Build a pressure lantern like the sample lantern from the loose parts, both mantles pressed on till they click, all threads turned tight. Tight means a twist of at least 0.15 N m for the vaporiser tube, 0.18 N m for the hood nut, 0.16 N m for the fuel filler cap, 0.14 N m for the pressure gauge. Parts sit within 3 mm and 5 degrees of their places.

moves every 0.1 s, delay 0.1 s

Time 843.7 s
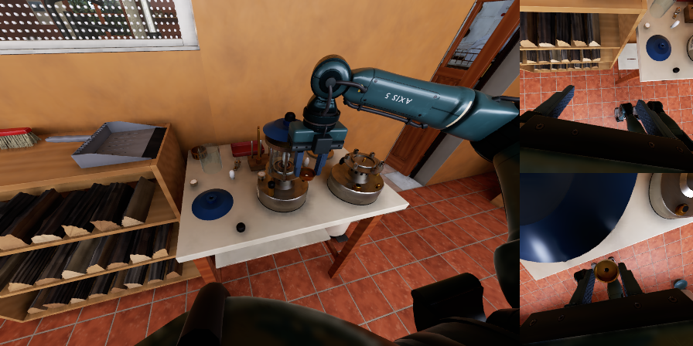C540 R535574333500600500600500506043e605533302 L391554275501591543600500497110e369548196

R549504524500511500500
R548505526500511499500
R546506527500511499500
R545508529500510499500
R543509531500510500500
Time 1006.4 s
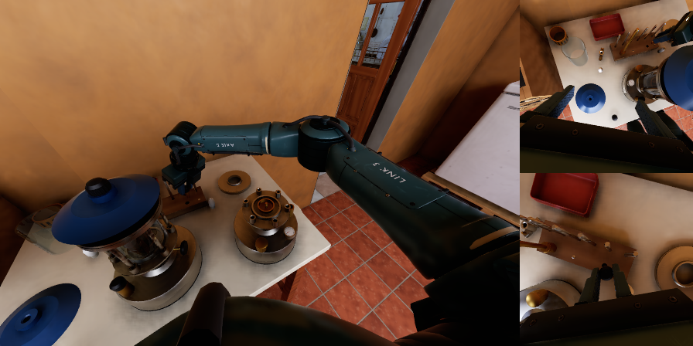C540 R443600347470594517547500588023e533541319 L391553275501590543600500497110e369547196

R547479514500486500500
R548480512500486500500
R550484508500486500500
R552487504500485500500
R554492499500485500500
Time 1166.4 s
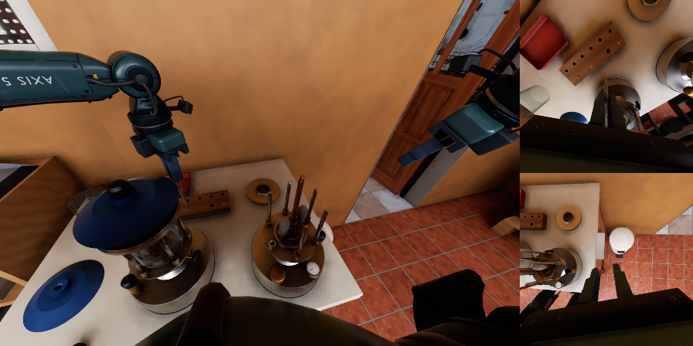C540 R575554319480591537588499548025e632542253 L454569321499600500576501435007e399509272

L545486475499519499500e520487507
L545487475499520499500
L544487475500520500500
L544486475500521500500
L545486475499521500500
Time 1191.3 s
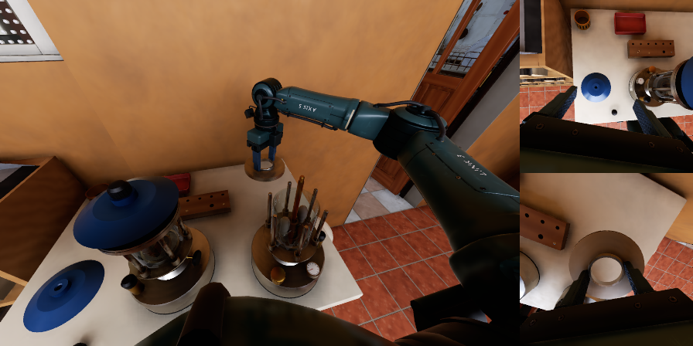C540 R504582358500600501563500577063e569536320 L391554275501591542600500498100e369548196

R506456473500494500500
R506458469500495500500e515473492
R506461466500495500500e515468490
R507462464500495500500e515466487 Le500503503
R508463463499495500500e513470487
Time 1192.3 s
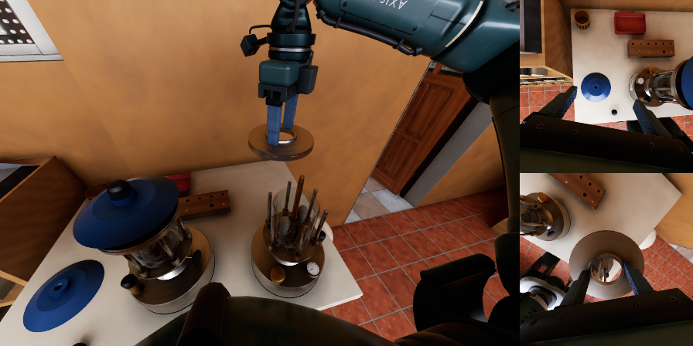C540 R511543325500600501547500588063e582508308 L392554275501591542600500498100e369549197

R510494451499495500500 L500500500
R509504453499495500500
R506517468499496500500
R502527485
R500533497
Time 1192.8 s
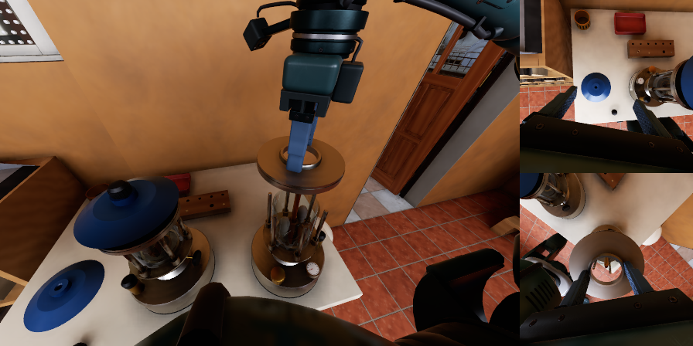C540 R516543301500600500539500592063e590507304 L391554275501591542600500498100e369549197

R500532500
R500528500e503508502
R500521500e502505501
R499511500
R500504500
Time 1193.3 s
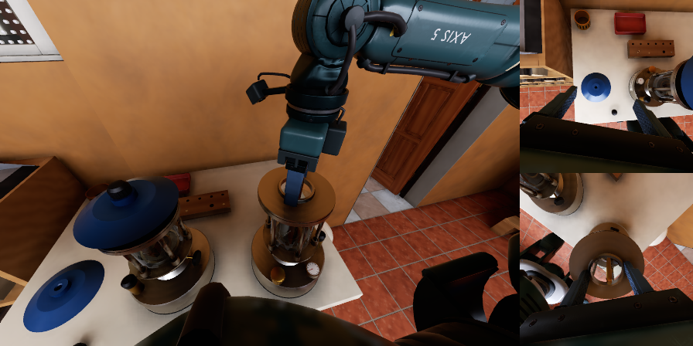C540 R516557301500600500539501592063e591511305 L391554275501591542600500498100e369549197

hold
hold
hold
R502503500500501499500
R505507500
R505510501
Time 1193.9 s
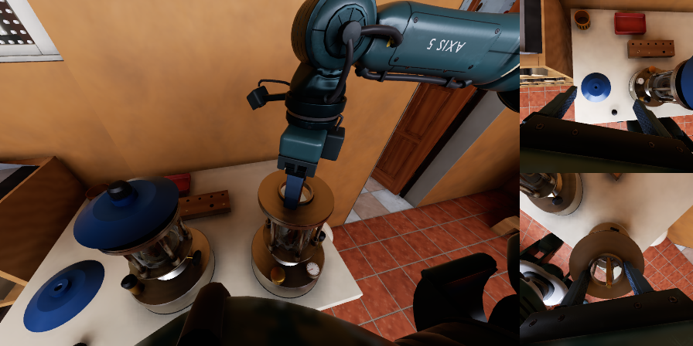C540 R517559301500600500540500592063e592512305 L391554275501591542600500498100e369549197

R503510501
R501509500500500499500
R500508500
R500505500
R500502500
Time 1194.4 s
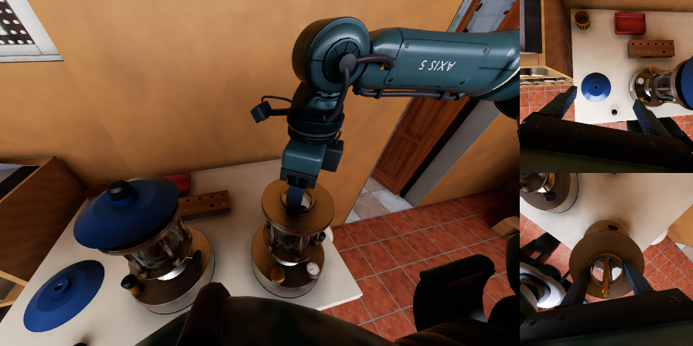C540 R518564301501600499540500592063e592514306 L391554275501591542600500498100e369549197

hold
hold
R500502500500500500510
R500502500500500500505
hold
hold
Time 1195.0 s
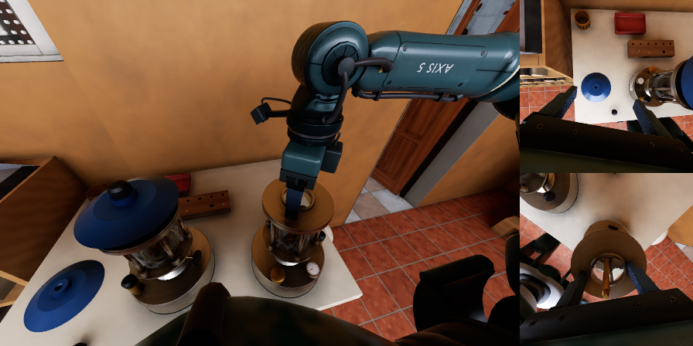C540 R518564301501600500540500592068e592514306 L391554275501591542600500498100e369549197

hold
hold
R500500499
R499498499
hold
hold
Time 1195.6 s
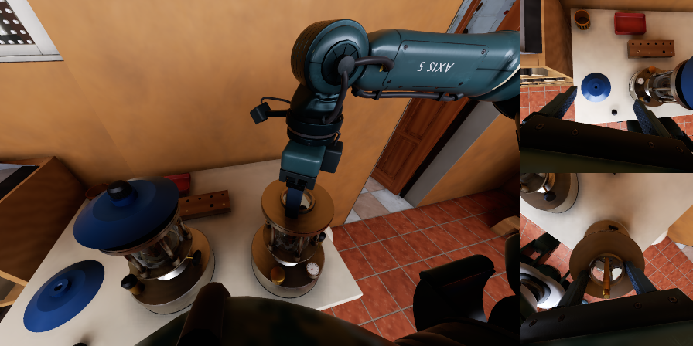C540 R517563301501600500540500592068e592514306 L391554275501591542600500498100e369549197

hold
hold
R500500500500500500490
hold
hold
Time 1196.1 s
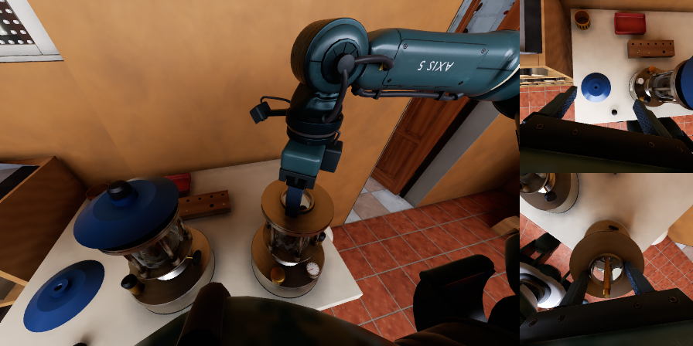C540 R517563301501600500540500592063e592514306 L391554275501591542600500498100e369549197

hold
hold
R500500500500500500492
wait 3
R501500500
hold
hold
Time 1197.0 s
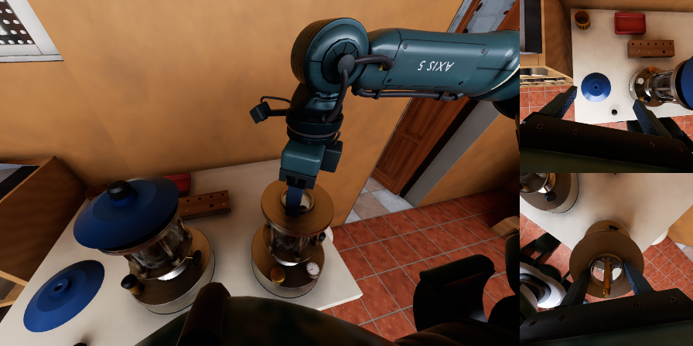C540 R518563301501600500540500592063e592514306 L391554275501591542600500498100e369549197

hold
R500500500500500500510
R500500500500500500505
hold
hold
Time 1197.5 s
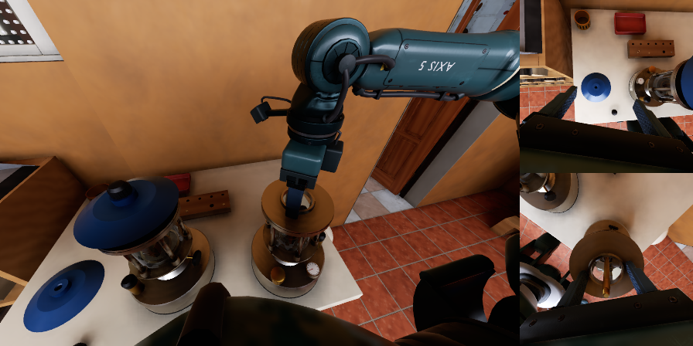C540 R518563301501600500540500592068e592514306 L391554275501591542600500498100e369549197

hold
hold
R500490500 L496505508501498500493
R501479501 L492511517502495501500
R506467502 L488518527503491501500
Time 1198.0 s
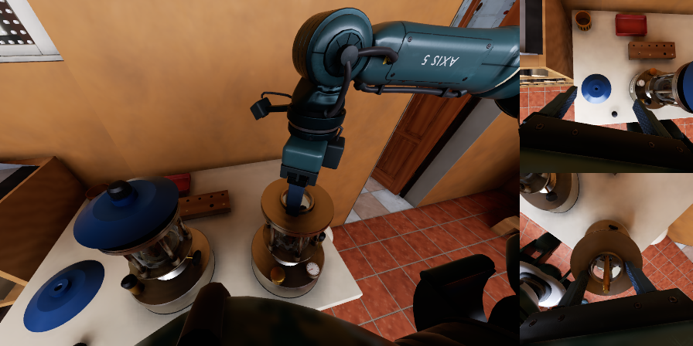C540 R518559301501600500540500592068e592513305 L390556279499590544600500501093e368549197

R513460503501501501500 L484523535504488501500
R526466507503506503500 L482527540505486501500
R539478512504511506500e540510473 L481528542505485501500
R547490515505515508500e548520466 L481527542505485502500
R549498516506517508500 L481527542506486502500
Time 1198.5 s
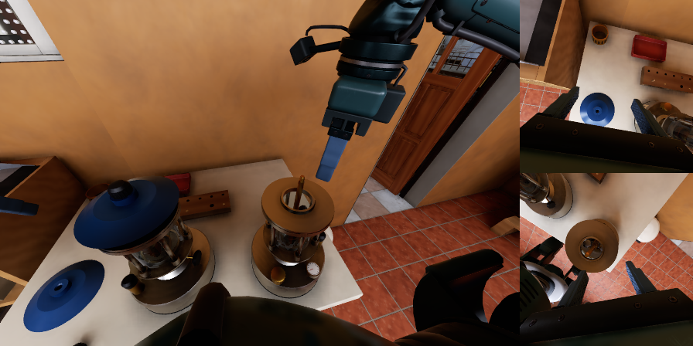C540 R533544306493600506553499585068e608515293 L380569300486587548597501526093e367541204

R549502516507517508500 L481527542506486502500
R549504516508517508500 L481528542505485502500
R550508516508518508500 L481528542505485503500
R548511515508518508500 L481527541505486503500
R546514515508517507500 L481527541505486503500
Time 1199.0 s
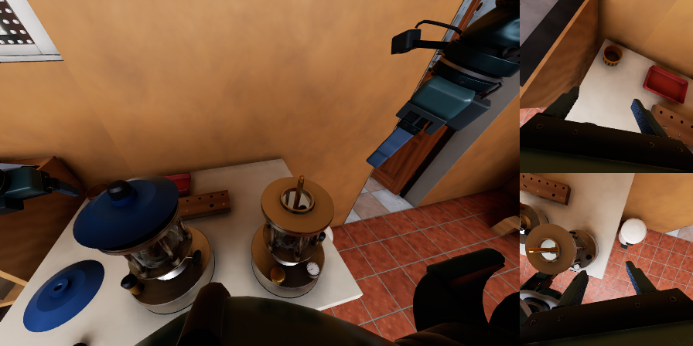C540 R559547314481595524577499563068e627534271 L370584322470582549586501551093e366532223

R542516514508515506500 L482527541505486503500
R533514511507512504500 L481528542505485503500e512497551
R522511507504509503500 L481527542505485503500e516500553
R511506504502505501500 L481527541505485503500
L482527540504486504500
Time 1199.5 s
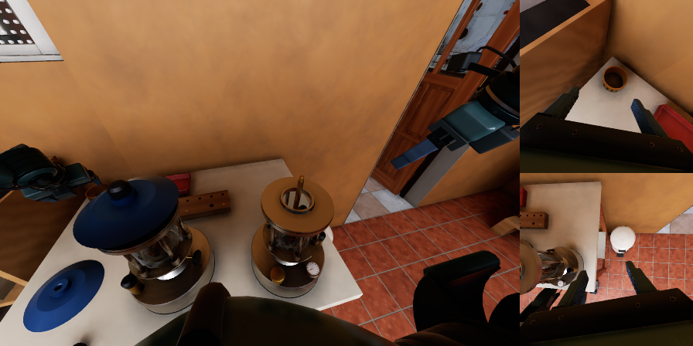C540 R575554319480591537588500547068e631546256 L360599344453576545569501572093e373532250

L483526539504486504500
L484524536504487504500
L488518528503490503500
L492512519502493502500
L496506510
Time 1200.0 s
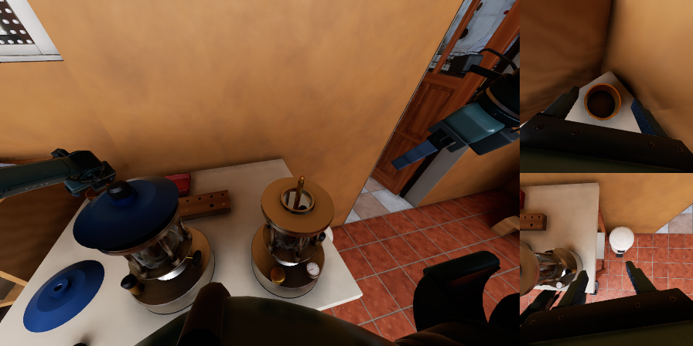C540 R575554319481591537588500547068e631546256 L352610360440571537553501585093e386542271

hold
hold
hold
hold
L497505496
L496511492500499500500
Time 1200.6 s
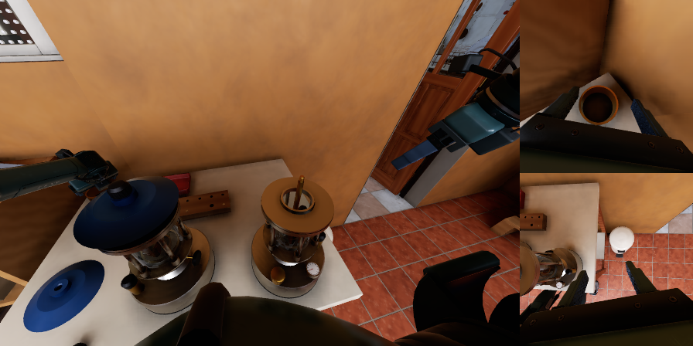C540 R575554319480591537588500547068e631546256 L352611361440571537553500585093e387543272

L497516494
L499515498
L500510500
hold
hold
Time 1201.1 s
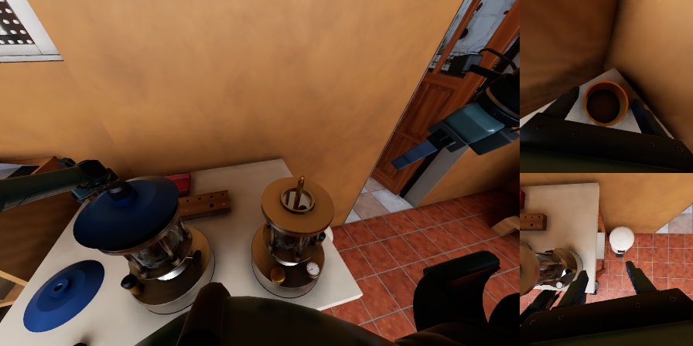C540 R575554319480591537588500547068e631546256 L351617359439571537552500585093e387546271

hold
hold
L500500500500500500474
hold
hold
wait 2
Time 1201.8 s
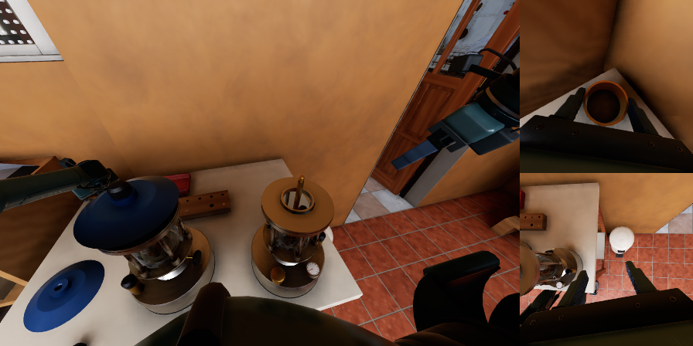C540 R575554319480591537588500547068e631546256 L351617359439571537552500585072e387546271

hold
L500500500500500500493
L500500500500500500504
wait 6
L501490499
L504479499500502500500e493483494
L516470496501507500500
L529467492500513500500
L538465489500516500500
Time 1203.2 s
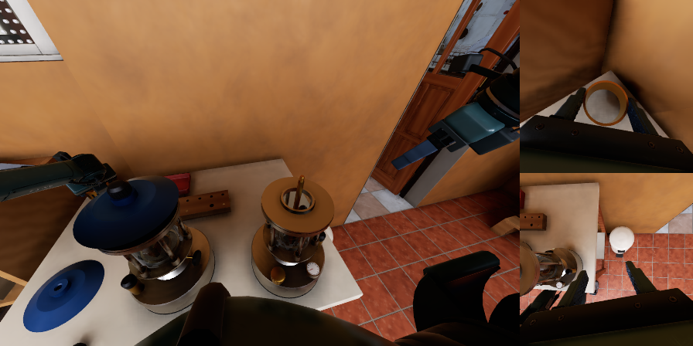C540 R575554319480591537588500547068e631546256 L354609358441570540556500583072e384540268

L541466489500518499500
L543466489499518499500
L543466489499518500500e491479478
L543466488500518500500
L544467488500518500500
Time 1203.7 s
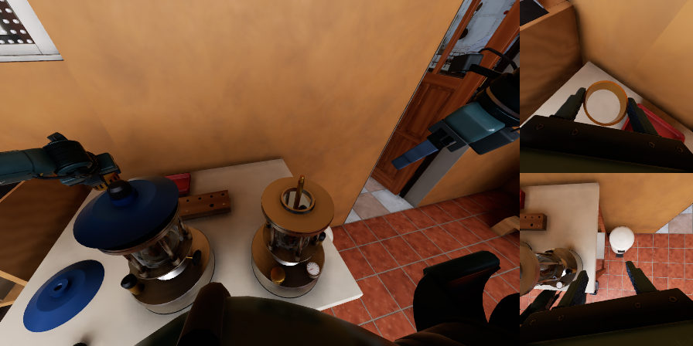C540 R575554319480591537588500547068e631546256 L378589351459570558581500558072e375527252

L544467488500518500500
L545466487500519500500
L545467487499519500500e498487486
L546468487499518499500e500486490
L546469487500518499500e501487492
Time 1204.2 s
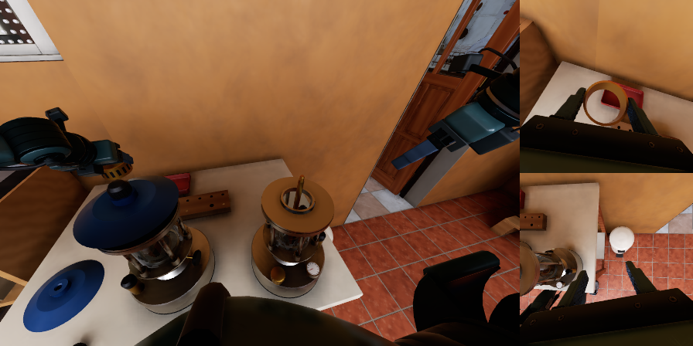C540 R575554319480591537588500547068e631545256 L402571344480571568596500528072e373520244

L546469486500518500500
L547469486500518500500
L548470486500518500500
L548471485500518499500
L547470485500518499500e507485501
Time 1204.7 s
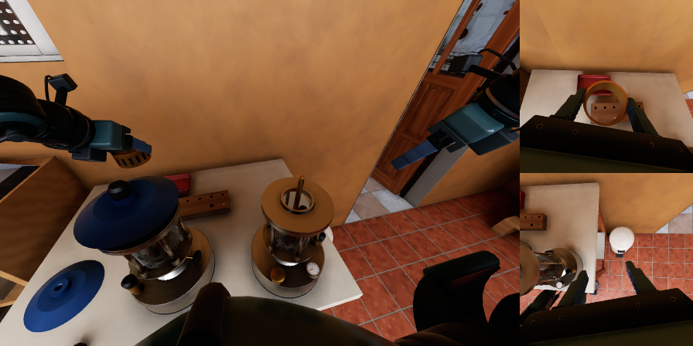C540 R575554319480591537588500547068e631546256 L427556336503571571600500495072e375514242

L547470485500518500500e509483503
L547471485500517500500e510484505
L548471484500518499500e510486507
L548472483500518499500
L549475483500518500500
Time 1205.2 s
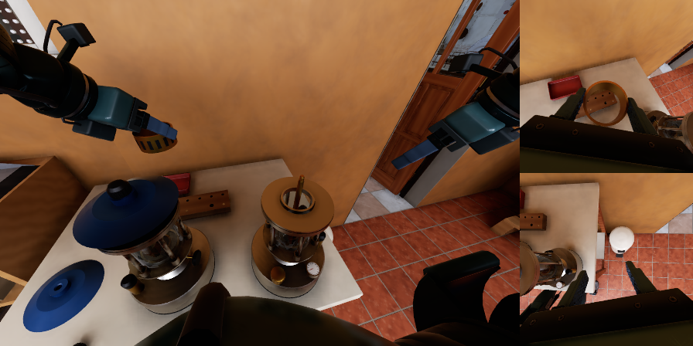C540 R575554319480591537588500547068e631546256 L452540327527571566593500463072e380506245

L551479482500518500500
L553484481500519499500
L554490481500519499500e518490518
L553495481500519499500e520490519
L554499479500519500500
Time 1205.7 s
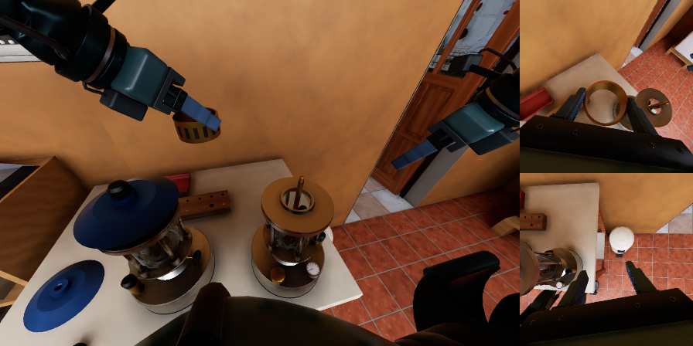C540 R575554319481591537588500547068e631546256 L480531317547571553575500434072e390500255

L553504479500518500500
L554506479500518499500
L553507479500518499500
L551509480500517499500
L543514483500514499500
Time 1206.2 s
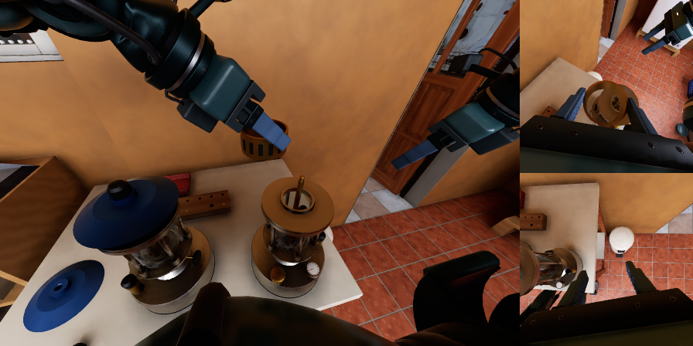C540 R575554319481591537588500547068e631546256 L508534306562571534549500413072e404499269

L532520487500511500500
L516527493500506500500e511504510
L505532497
L500529499
L499523500
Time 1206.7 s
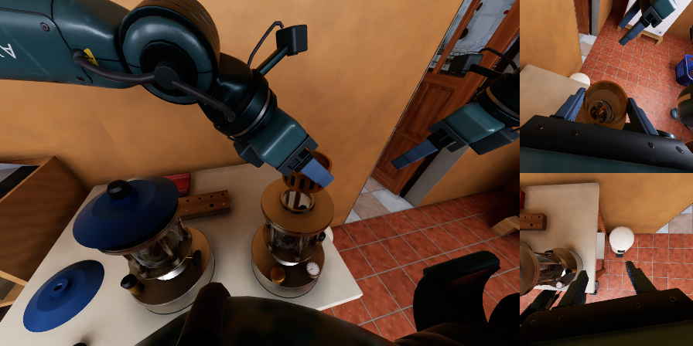C540 R575554319481591537588500547068e631546256 L520547302566571526536500407072e411501275

L499513500500500500500
hold
hold
hold
hold
L498504499501500500500
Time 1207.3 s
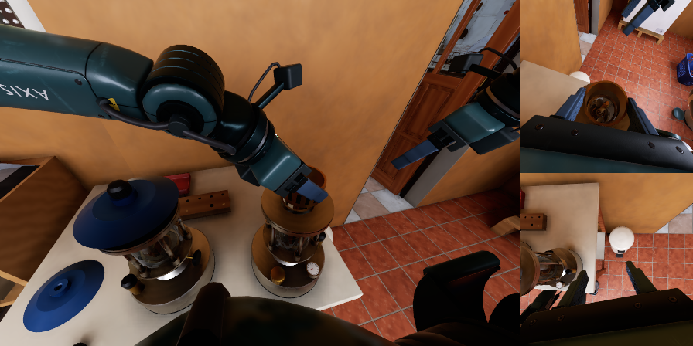C540 R575554319480591537588500547068e631546256 L520552302566571526536500407072e411502276

L496509498
L497511498501501500500
L499510500
L500507500
L500504500
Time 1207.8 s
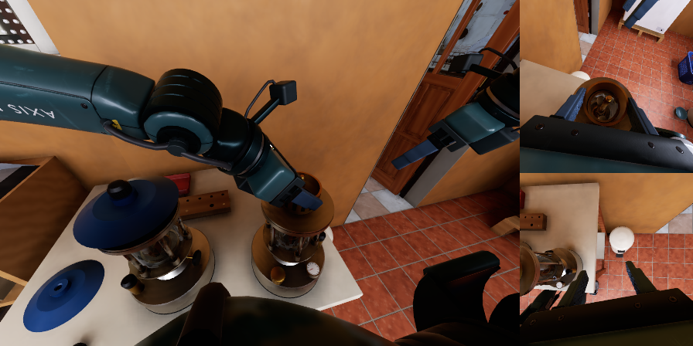C540 R575554319480591537588500547068e631546256 L519556301566570526536501407072e410503276

hold
hold
hold
L501500500500500500510
hold
L500500500
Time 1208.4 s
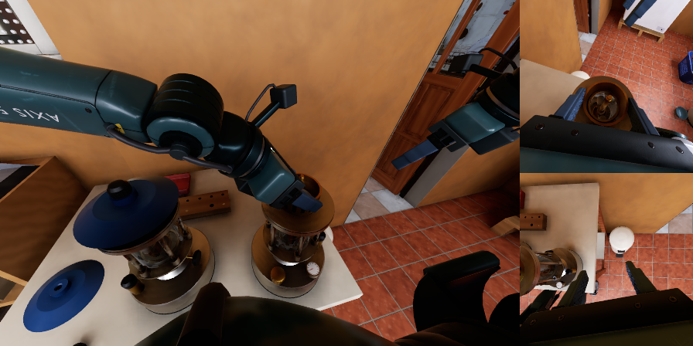C540 R575554319480591537588500547068e631546256 L519557301566570526536501407082e410503276

hold
hold
hold
L500490500
L498479501500499501500
L487473504499496502500
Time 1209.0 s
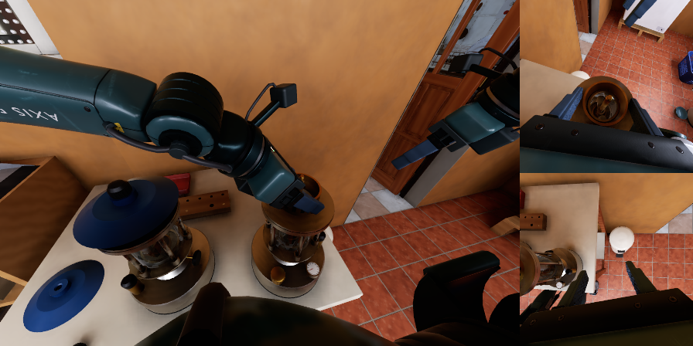C540 R575554319480591537588500547068e631546256 L519554301566570526536501407082e410502275

L475474508498492503500
L461478512496488504500
L451481516496485506500e475493475
L446484517495484506500e476494473
L445487517495483506500
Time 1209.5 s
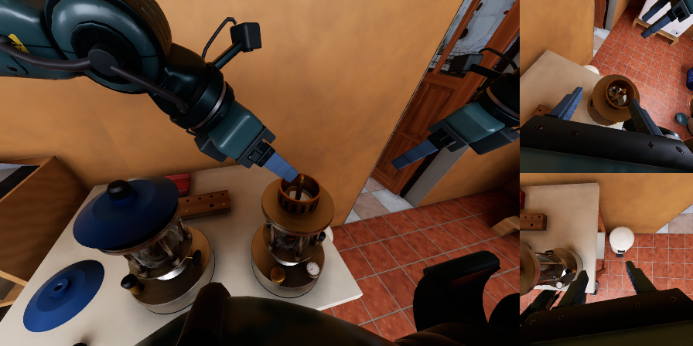C540 R575554319480591537588500547068e631546256 L500542307555576534553500415082e398499264

L445492517495483506500
L444497517494482507500
L443504516493482506500
L444511516493482505500
L446518516493483505500e487506487
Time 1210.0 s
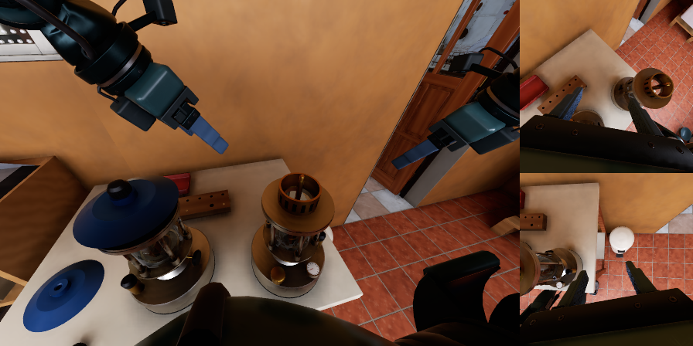C540 R575554319480591537588500547068e631546256 L470540315535585540577498437082e388501254

L448524514493484505500
L450527513493484504500
L451530513493483504500
L451530513493484504500
L452529512493484504500
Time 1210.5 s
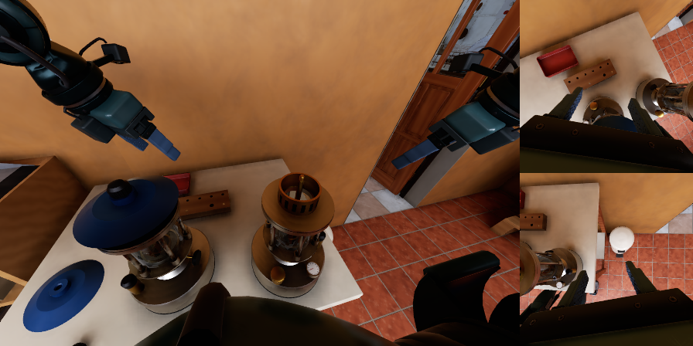C540 R575553319480591537588500547068e631546256 L443553323517592536593497463082e382507250

L453530511493484503500e494509499
L453531511493484502500e495508500
L453531512493484502500
L454531511493484502500
L455533511493484501500
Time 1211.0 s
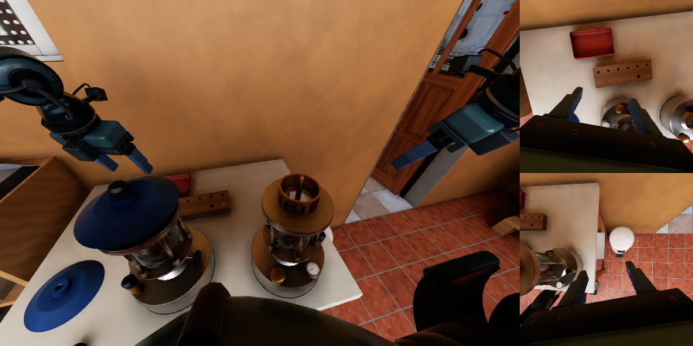C540 R575554319480591537588500547068e631546256 L418570329504597525600498493082e379513251

L456533510493485501500
L457534510493485500500
L458534510493484499500
L458535510493484499500
L459534510494485499500
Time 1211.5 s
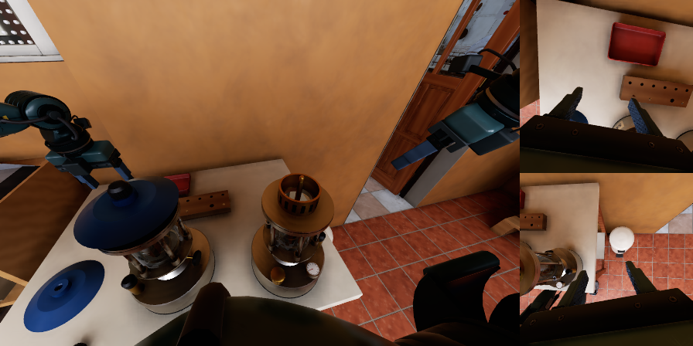C540 R575554319480591537588500547068e631546256 L395588335499599512597498522082e379522258

L460534509494485499500
L463532509494486499500
L472525507495489500500
L481516505497492500500
L491507503499496500500
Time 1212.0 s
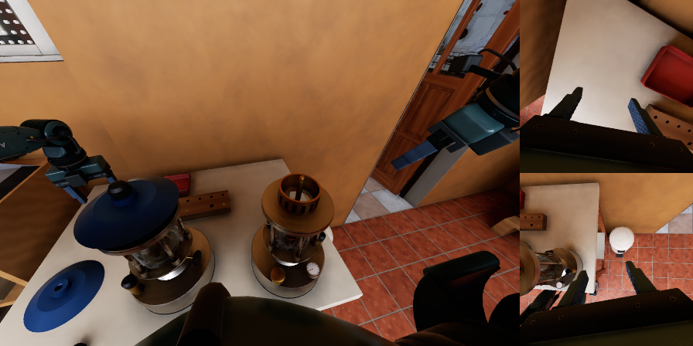C540 R575554319481591537588500547068e631546256 L376604339500600501589500545082e384533267

L497502501
hold
hold
B496498503
B486491513
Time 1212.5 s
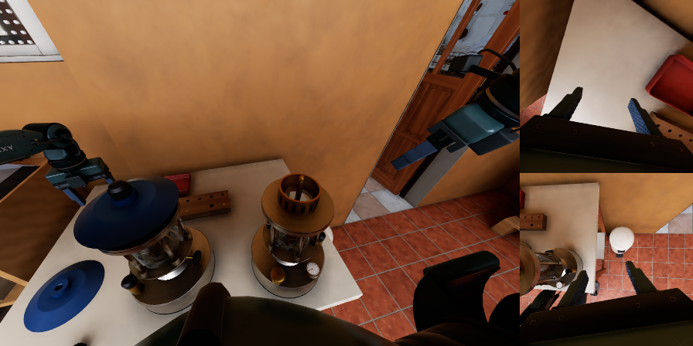C540 R575554319481591537588500547068e631546256 L375605340500600500588500547082e384533267

B474482525
B465475534
B462473536
B466476532
B477484523
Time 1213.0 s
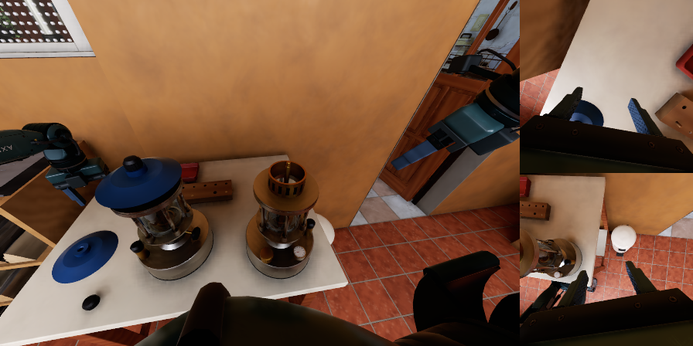C540 R574554319480591537588500547068e631546256 L374605340500600500588500547082e384533268

B490492511
B494494509
B489488518
B482479531
B477474537
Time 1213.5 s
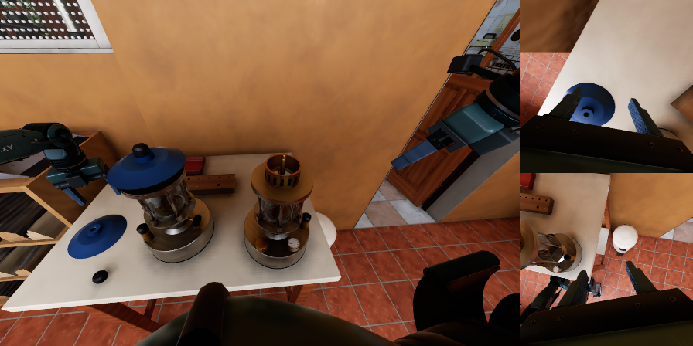C540 R575554319481591537588500547068e631546256 L375605340500600500588500547082e384533268

B478475536
B483481527
B491491514
hold
hold
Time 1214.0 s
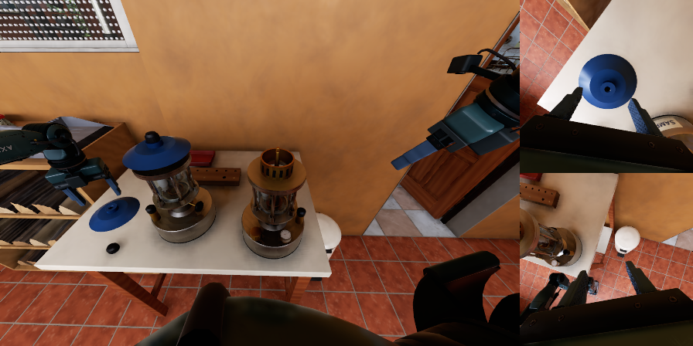C540 R574554319480591537588500547068e631546256 L374605340500600501588500547082e384533268

hold
hold
hold
hold
L501508501500500500474
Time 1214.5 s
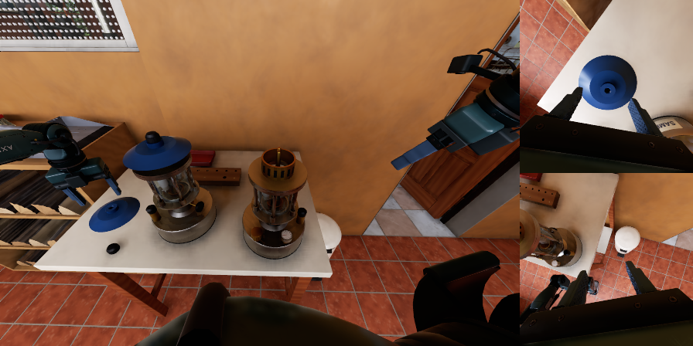C540 R575554319480591537588500547068e631546256 L375605340500600500588500547082e384533268

L503515502
L503518502
L503516501
L502509501500501500500
hold
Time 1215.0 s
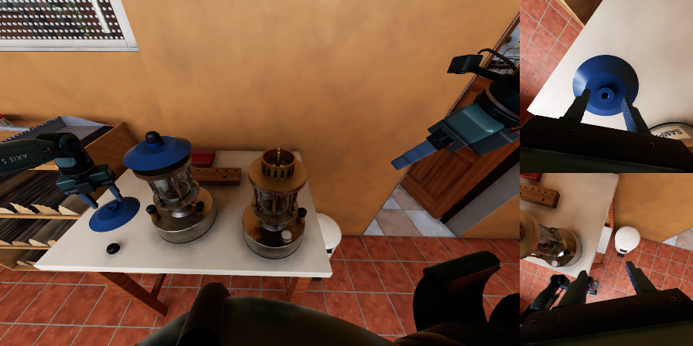C540 R575554319480591537588500547068e631546256 L376612340500600500588500547056e385537269

L500500500
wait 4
L500500501
hold
hold
hold
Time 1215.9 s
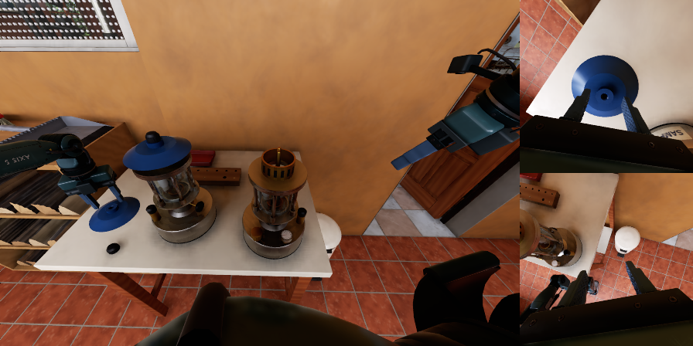C540 R575554319480591537588500547068e631546256 L376612341500600500589500546056e385537270

L500505498
L500511497
L500514497
L500512498
L500507499
L500502500500499500500
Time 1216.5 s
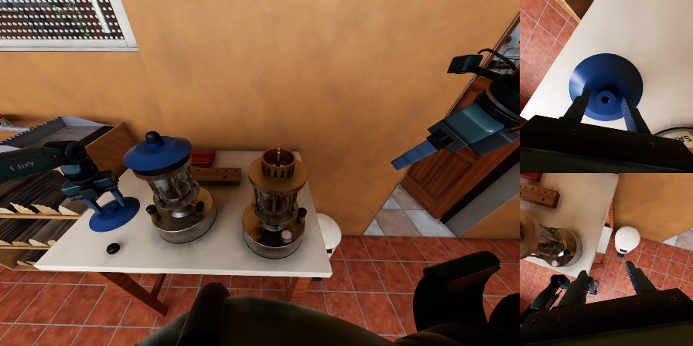C540 R575554319480591537588500547068e631546256 L376618340500600500589500546056e385540269

hold
L500500500
hold
hold
L500500500500500500470
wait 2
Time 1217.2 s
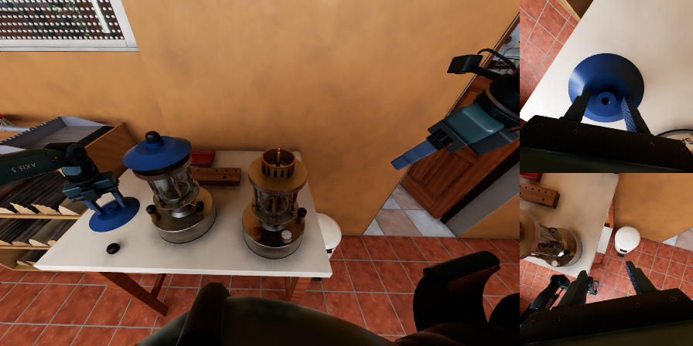C540 R575554319480591537588500547068e631546256 L376618340500600500588500547047e385540269

hold
hold
hold
hold
L500500500500500500490
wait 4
L500490500
L502477500500501500500
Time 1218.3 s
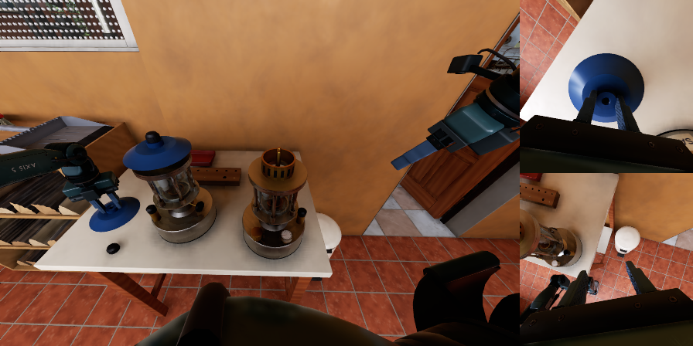C540 R575554319480591537588500547068e631546256 L376618340500600500588500547033e385539269

L507463499500502500500
L513454498500502500500
L517449497500503500500
L520448497499504500500
L520448497499504499500e503473494
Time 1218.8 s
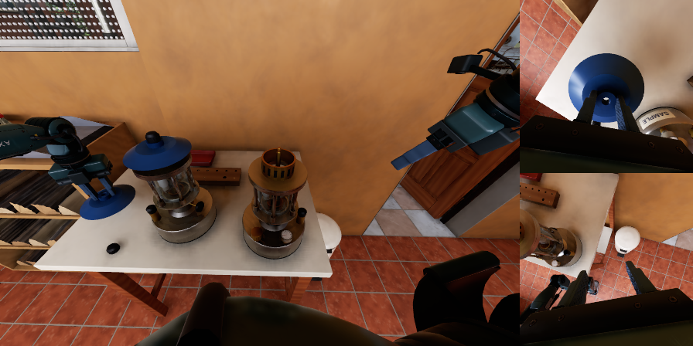C540 R575554319480591537588500547068e631546256 L382596338500600500590500543033e383527265

L520448497500504499500
L519448496500504500500
L519448496500503500500
L520448497500503500500
L520448497499504500500
